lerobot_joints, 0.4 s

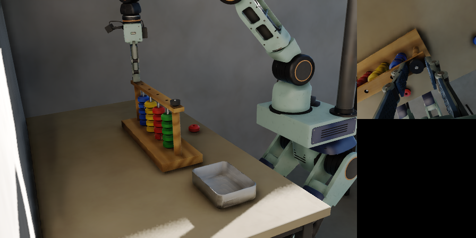R joints 2 36 -48 72 26 83 148, 504 -289 208, 0 -1 -100, -27 -96 1, 38. Torso joints 242. Base. Camera 892 929 484, -39 -86 -34, -90 43 -5
{"j1.pos": 2.5, "j2.pos": 35.5, "j3.pos": -48.2, "j4.pos": 71.7, "j5.pos": 25.5, "j6.pos": 82.9, "j7.pos": 147.8, "grip.pos": 28, "t1.pos": 241.8, "forward.pos": 0.0, "left.pos": 0.0, "turn_left.pos": 0.0}

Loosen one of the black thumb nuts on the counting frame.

{"j1.pos": 2.6, "j2.pos": 35.7, "j3.pos": -48.1, "j4.pos": 71.5, "j5.pos": 25.5, "j6.pos": 83.1, "j7.pos": 147.7, "grip.pos": 15, "t1.pos": 241.8, "forward.pos": 0.0, "left.pos": 0.0, "turn_left.pos": 0.0}
